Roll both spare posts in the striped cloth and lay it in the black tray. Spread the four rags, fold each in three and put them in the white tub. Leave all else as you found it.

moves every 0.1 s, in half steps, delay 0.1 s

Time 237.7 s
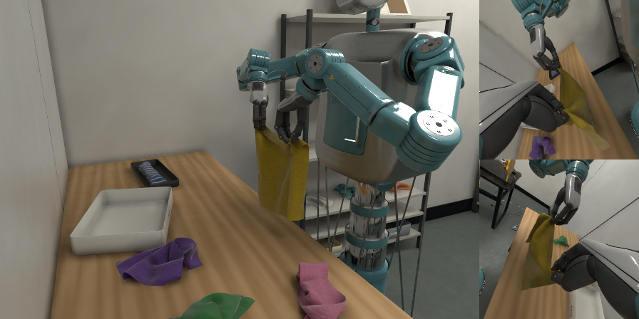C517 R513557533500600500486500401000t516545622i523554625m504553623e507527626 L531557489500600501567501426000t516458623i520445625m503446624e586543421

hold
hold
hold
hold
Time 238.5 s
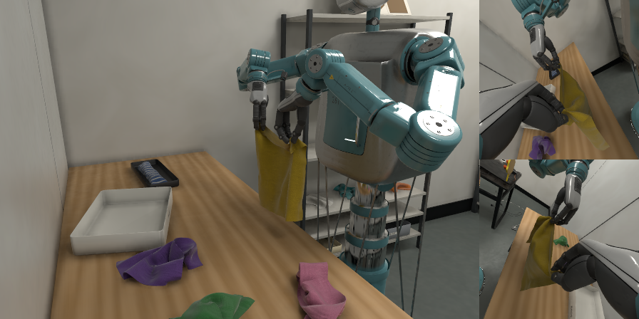C517 R513557532500600500486500401000t516545622i523554625m504553623e507527626 L531557489500600501567501426000t516458623i520445625m503446624e586543421

hold
hold
hold
hold
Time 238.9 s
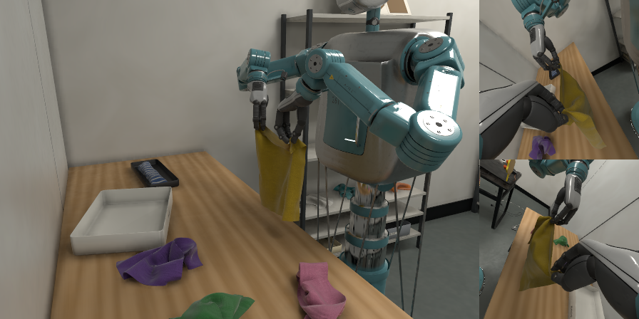C517 R513557532500600500486500401000t516545622i523554625m504553623e507527626 L531557489500600501567501426000t516458623i520445625m503446624e586543421

hold
hold
hold
hold
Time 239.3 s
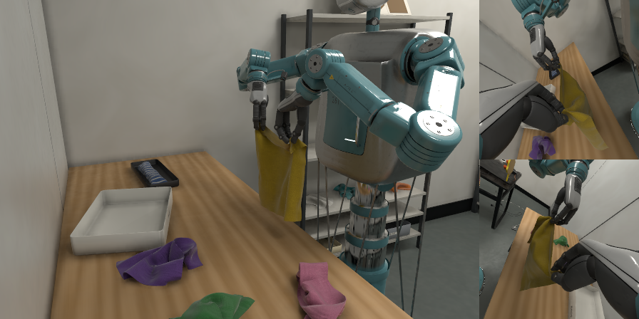C517 R513557532500600500486500401000t516545622i523554625m504553623e507527626 L531557489500600501567501426000t516458623i520445625m503446624e586543421

hold
hold
hold
hold
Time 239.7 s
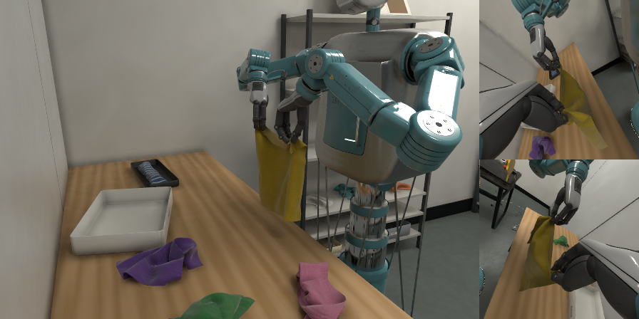C517 R513557532500600500486500401000t516545622i523554625m504553623e507527626 L531557489500600501567501426000t516458623i520445625m503446624e586543421

hold
hold
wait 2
R514512505500498500500 L514512505
R527524511500494500500 L527524511500502498500
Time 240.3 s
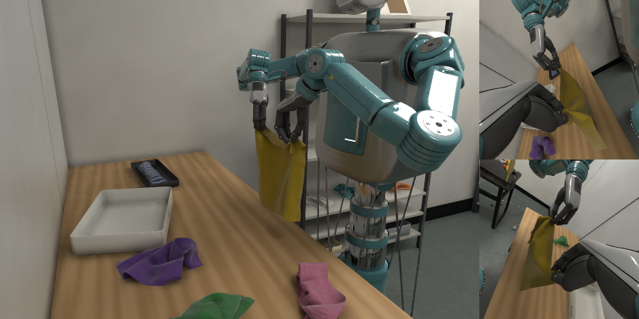C517 R513557532500600500486500401000t516545622i523554625m504553623e507527626 L531557489500600501567501426000t516458623i520445625m503446624e586543421

R529530513500492500500 L531530512498504498500
R525532511500492500500 L525532511
R518534509500492500500 L516534507500504500500
R512536505500494500500 L512536505
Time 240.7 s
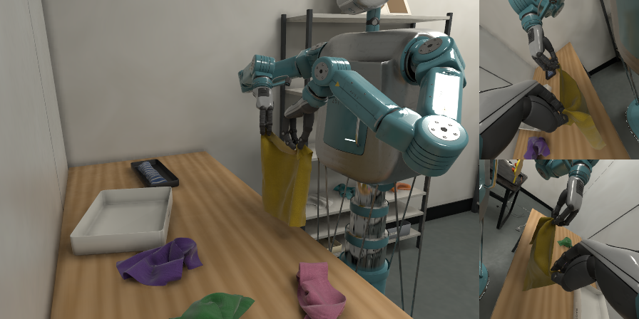C517 R518562535500600500491500400000t516545622i523554625m504553623e509530628 L536562491500600500566499425000t517458623i520445625m503446624e590546421

R500536500500500500500 L502536500500502502500
R488536497500508500500 L490536495500502502500
R471536487500514500500 L471538487498504502500
R457540482500518500500 L457538482498504504500
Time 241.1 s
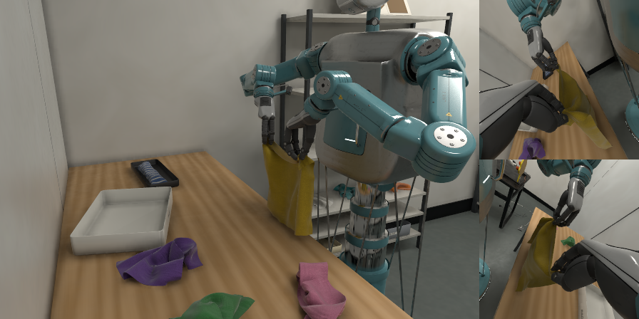C517 R519570535500600500491500400000t516545622i523554625m504553623e511533630 L537570491500600500564500424000t517458623i520445625m503446624e594549421

R451540481500522500500 L451540481498502506500
R451542481500524500500 L453542480498502506500
R451544481500528502500 L453544480496504506500
R451546481500530502500 L453546478496504506500
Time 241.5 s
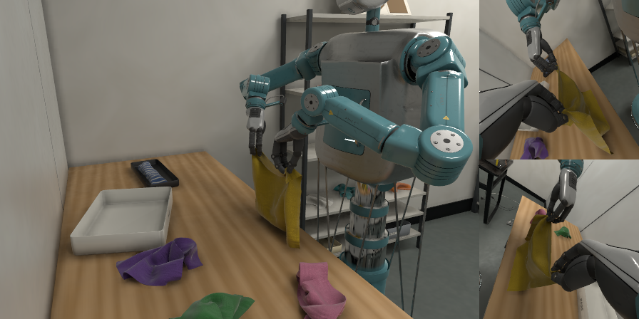C517 R509578531501600500476501403000t516545622i523554625m504553623e511538627 L527578487496600499563501422000t517458623i520445625m503447624e594551423

R451546481498530500500 L451548481498504506500
R451548479498530500500 L451548481498506506500
R449550479500530502500 L451548479496506506500
R449550479500532502500 L451550479496504506500
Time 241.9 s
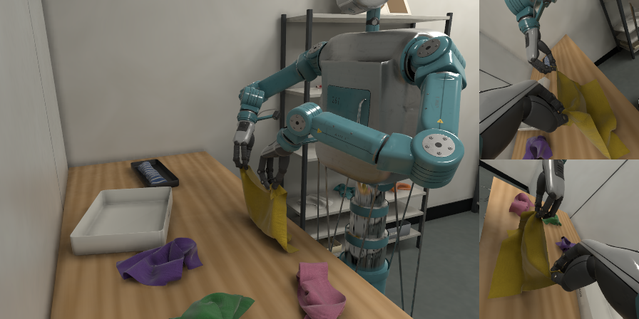C517 R499588527501600500456500410000t516545622i523554625m504553623e512544622 L517588483492600497560502420000t517458623i520445625m503447624e592554426

R449550481500532500500 L451552479496504506500
R449550481500530500500 L451550481496504506500
R451552479500530502500e504524462 L449550481496506506500
R451552479500530502500 L449550479498506504500
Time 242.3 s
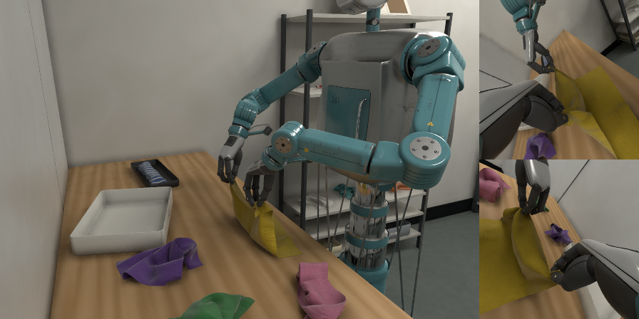C517 R488599523501600500437501422000t516545622i523554625m504553623e513550614 L507599479489599495557502418000t517458623i520445625m503447624e588556430

R449552479500528502500 L451552479498506504500
R449554479500526502500 L451552479496506504500
R451554481500526502500 L451552481496508506500
R453552480498526500500 L453550480496508506500
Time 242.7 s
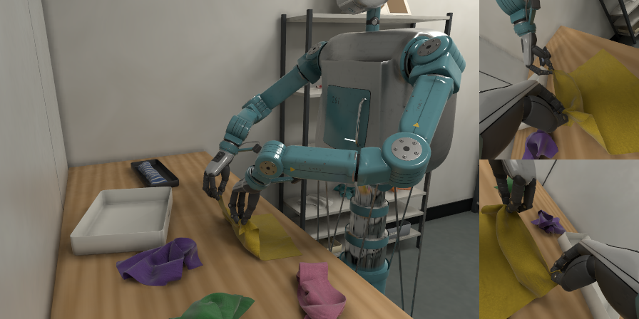C517 R478610518500600501423501437000t516545622i523554625m504553623e514555605 L496610474486599494553503415000t517458623i520445625m503447624e581557436

R455546482498524500500 L457548482496506504500
R461542484500522502500 L461544484496506504500
R467536486500520502500 L467538486
R471530487500518502500 L471534487498504502500
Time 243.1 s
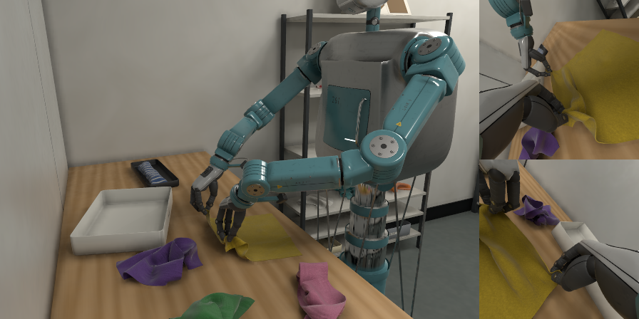C517 R469619515501600500414501450000t516545622i523554625m504553623e516559594 L488619471483598493549502413000t517458623i520445625m503447624e573557444

R475524489500512502500 L475530489498504502500
R480522491500508500500 L480526491
R484518495500506500500 L484524493498502500500
R488514495500506500500 L488520495
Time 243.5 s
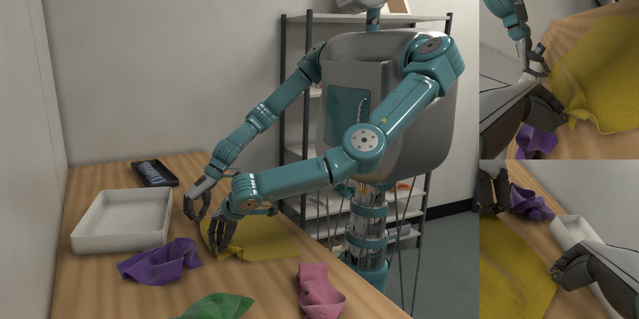C517 R463626512500600500408501460000t516545622i523554625m504553623e517560586 L481626468481598493546502411000t517458623i520445625m503447624e565554452

L494512498
hold
hold
hold
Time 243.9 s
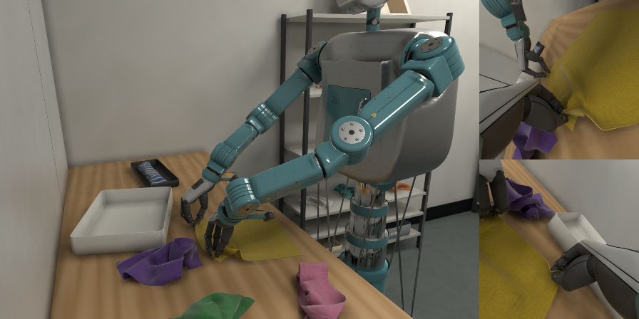C517 R462627512500600500407501462000t516545622i523554625m504553623e517560583 L479628468481598492546502411000t517458623i520445625m503447624e560551457

hold
R498500500t502518492 L504506496
Rt502511495i497490495m500498499 L504506494t501485494i500512495m501503498
R496500498t500498500i498499499m500503501 L506506492t499499499i500502498m501497500
Rt500491502i498503500m500505501 L507506490t498506501i501498500m501495501
R498498498t500483503i499509501m500511502 L507506490t498513501i500492500m500490501
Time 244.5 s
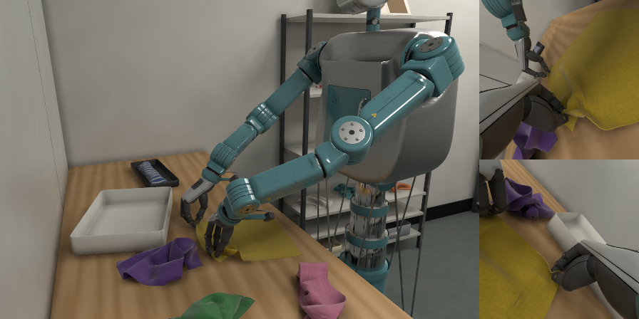C517 R461627512500600500407501462000t515545622i522555625m504554624e517560583 L479628467480598492545502411000t517458623i521444625m504445624e560552457

R498498498t501487503i500506501m500506502 L506504492t498510502i501494501m500494501
Rt500489501i500508500m500508500 L506502494t500510501i500488501m500492501
R496500498t500498500i500502500m500502500 L506502494t500505500i500491501m500498500
Rt500494500i500506500m500506500 L506504494t501510500i500486500m500493500
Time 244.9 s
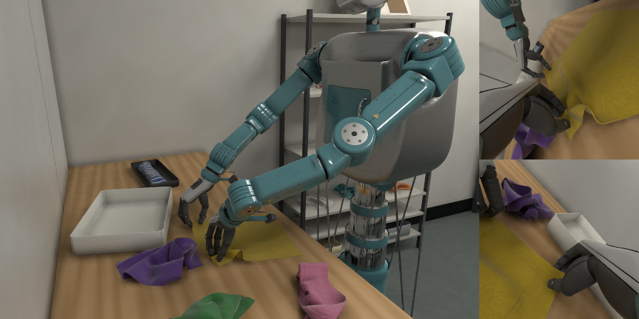C517 R461627511501600500407501462018t515530625i521563626m504563626e517560583 L480628466481598492546502411016t515469624i521438625m504437625e561552455

R498498498t500499500i500502500m500502500 L504504494t501505500i500493501m500499500
R498498500t500493500i500507500m500507500 L504504494t501510500i500489500m500494500
R498496500t500493500i500507500m500506500 L506502492t501510500i500490500m500494500
R498486500t500494500i500506500m500506500 L506492492500496498500t500510500
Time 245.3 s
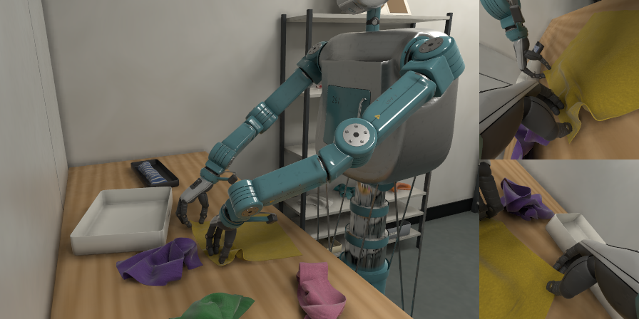C517 R460627511501600500407501462026t515526624i521567625m504568625e517559583 L481628465481598492545502411031t515476624i521428625m504432625e562552455

R498472500 L504478496502492498500
R500464500 L502468500504490498500t500501500i500502500
R500462500e487486513 L504466500504488498500t500496500i500506500
R500470500 L504470498504486498500t500495500i500507500
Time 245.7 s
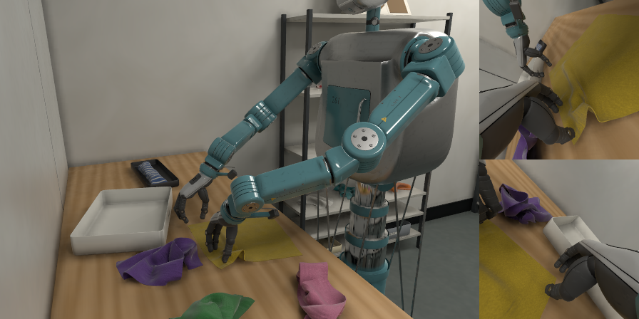C517 R460622511500600500407500462038t515521624i521573625m504573625e516558584 L482625464482598492549502413047t515485624i521420625m504427625e566554450

R500478500 L504478496504484498500
R500490500500502500500 L504486498504478498500e523502475
R500496500 L506492500504470498500
R504500502500504500500 L506494498506466498500
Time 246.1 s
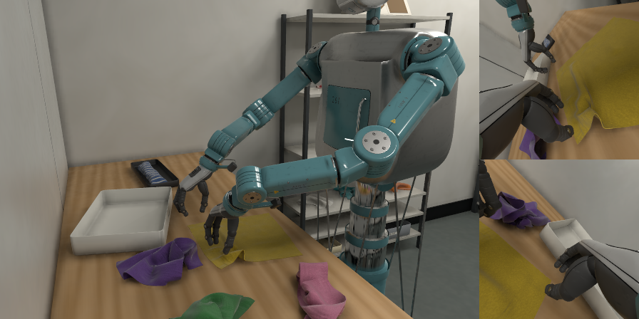C517 R460617511500600500407500463038t515521624i521573625m504574625e514557586 L483620463485599493560503420039t515480624i521427625m504426625e570555444

R506498504500506500500 L506494498506464498500
R508498504 L508494498506462498500
R512500503500504500500 L508496500506462496500
R514500507500504500500 L508494498506462496500
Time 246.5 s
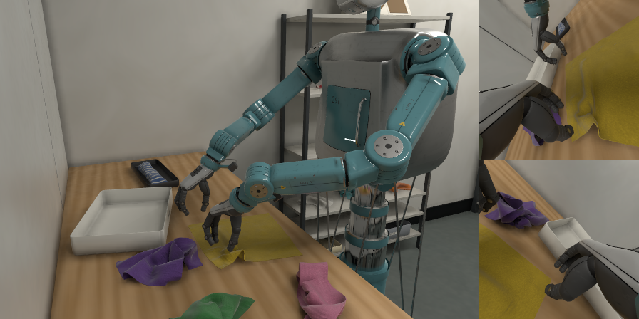C517 R461617511500600500406500465038t515521624i521573625m504574625e515557586 L484619463488599493578505438039t515480624i521427625m504426625e576557440

R514500507500504500500 L508494498506462498500
R516500507500504500500 L510496495504462498500
R518500507500504500500 L510498495504462496500
R520500509500504500500 L510496497506462496500
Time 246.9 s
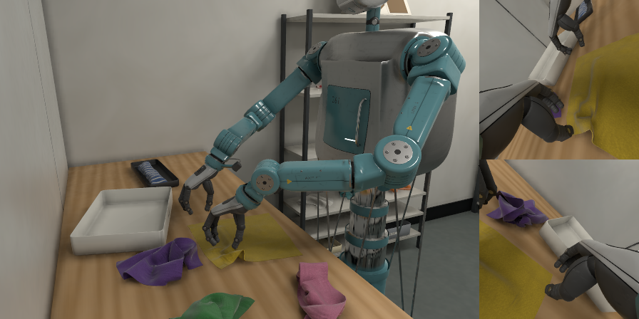C517 R464617513500600500405500468038t515521624i521573625m504574625e516559588 L486618462493600494592505461039t515480624i521427625m504426625e581560439

R521500511500504500500 L510498499506462498500
R522500509500504500500 L510498497504464498500
R524500509 L510498495504466498500
R524500509500502500500 L510498495504466498500
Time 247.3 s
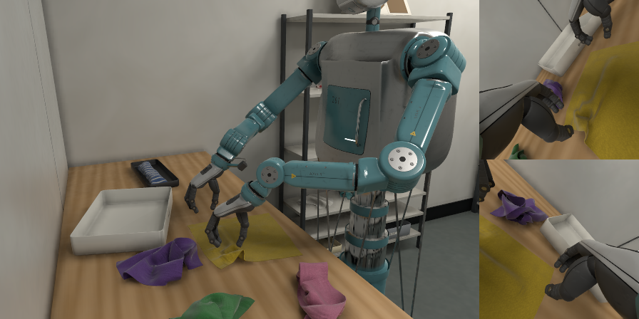C517 R469617515500600500404500471038t515521624i521573625m504574625e517560591 L488617462496600496599503488039t515480624i521427625m504426625e584563441

R523500511500504500500 L510500497504468498500
R523500511 L510500499504472498500
R522500509500504500500 L510500497504474498500
R520500507e501500510 L510500497502474498500
